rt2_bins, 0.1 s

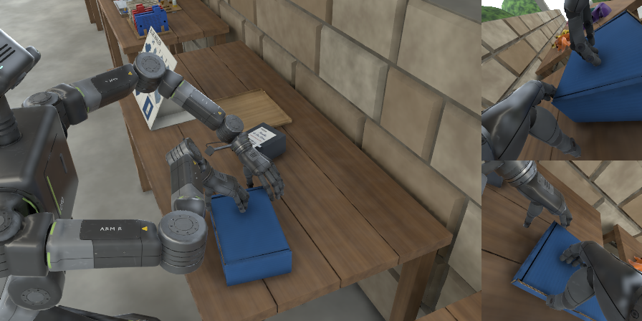R 449 102 101, -8 0 -100, 100 5 -8, 73, tips 15 3 124, 21 89 125, 4 93 125, -13 92 121, -27 92 108. L 573 186 52, 16 -27 -95, -49 81 -32, 96, tips 15 12 123, 21 -99 126, 4 -106 126, -12 -107 122, -28 -102 104. Base. Camera 406 -831 973, 8 79 -61, 99 -15 -6

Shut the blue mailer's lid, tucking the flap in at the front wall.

0 128 128 134 128 128 128 54 128 128 128 128 128 128 128 128 128 128 128 128 128 128 128 128 128 128 128 128 128 0 128 128 128 128 128 128 128 128 128 128 128 128 128 128 128 128 128 128
